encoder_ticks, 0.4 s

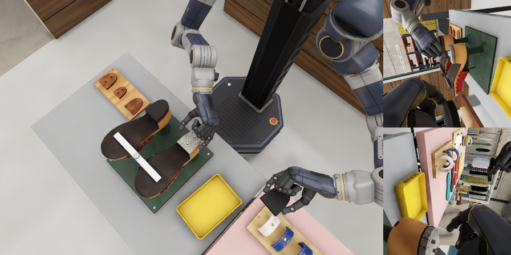R joints 6 32 -51 108 15 -64 -53, 503 80 198, 82 0 -58, 0 100 0, 47, tips 15 4 125, 16 89 126, 6 44 74, -10 40 66, -22 39 60. L joints 86 59 -57 94 108 -80 -119, 484 365 269, 83 -10 -54, 12 99 0, 33, tips 16 -13 124, 16 -78 125, 7 -45 62, -10 -43 56, -22 -42 51. Torso joints 562. Base. Camera 667 263 949, -23 -26 -94, -71 70 -2
2117,2415,1473,3273,2219,1315,1445,47,15,4,125,16,89,126,6,44,74,-10,40,66,-22,39,60,3031,2715,1400,3116,3278,1134,698,33,16,-13,124,16,-78,125,7,-45,62,-10,-43,56,-22,-42,51,562,0,0,2048

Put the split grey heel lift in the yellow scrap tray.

2132,2386,1464,3242,2215,1369,1419,47,15,5,125,16,89,126,6,44,74,-10,40,67,-21,39,60,3032,2715,1400,3117,3278,1134,698,18,18,-40,119,17,-51,119,7,-45,62,-10,-44,55,-21,-41,52,562,0,0,2048
